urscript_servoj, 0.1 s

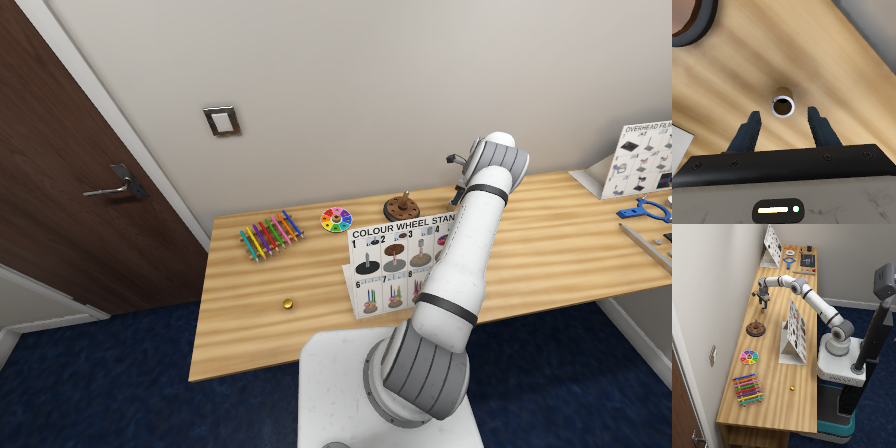R joints 33 66 54 0 59 97, 664 -392 75, 1 0 -100, 76 -65 1, 58. Torso joints 559. Base. Camera -1 145 784, 62 -4 -78, -7 -100 0
servoj([0.5754, 1.1581, 0.9506, 0.0011, 1.0261, 1.6973])
rq_move(120)
set_torso([0.559])
set_base([0.000, 0.000, 0.0000])

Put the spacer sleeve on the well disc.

servoj([0.5683, 1.1982, 0.9339, -0.0036, 1.0108, 1.7077])
